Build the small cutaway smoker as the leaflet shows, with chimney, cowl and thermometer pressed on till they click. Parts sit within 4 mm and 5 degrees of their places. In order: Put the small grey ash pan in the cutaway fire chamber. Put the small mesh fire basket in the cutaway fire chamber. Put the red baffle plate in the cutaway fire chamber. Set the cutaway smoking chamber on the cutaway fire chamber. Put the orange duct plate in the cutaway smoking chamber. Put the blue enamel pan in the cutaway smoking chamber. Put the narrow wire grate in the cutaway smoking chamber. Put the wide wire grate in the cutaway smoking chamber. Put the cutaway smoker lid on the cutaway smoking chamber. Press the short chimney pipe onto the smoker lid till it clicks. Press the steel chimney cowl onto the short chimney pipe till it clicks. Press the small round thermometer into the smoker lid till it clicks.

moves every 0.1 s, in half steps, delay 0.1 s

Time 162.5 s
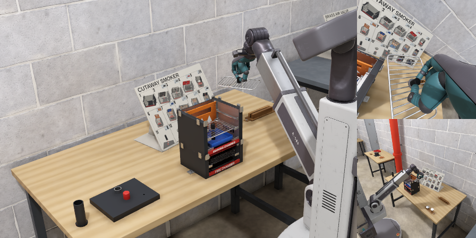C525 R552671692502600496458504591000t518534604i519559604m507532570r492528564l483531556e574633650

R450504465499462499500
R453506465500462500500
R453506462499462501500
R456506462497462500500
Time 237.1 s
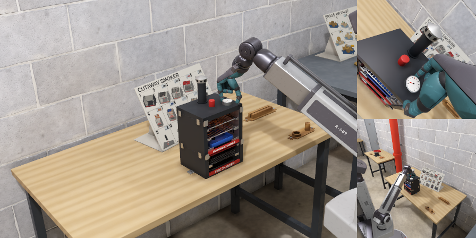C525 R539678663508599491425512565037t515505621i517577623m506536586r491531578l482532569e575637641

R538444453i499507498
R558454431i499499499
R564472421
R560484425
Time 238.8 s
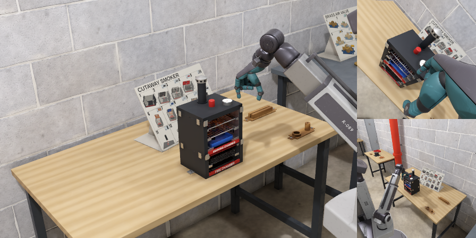C525 R555666641511599489425515565044t515505621i515590621m506536586r491531578l482532570e590629622

hold
hold
hold
hold
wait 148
done
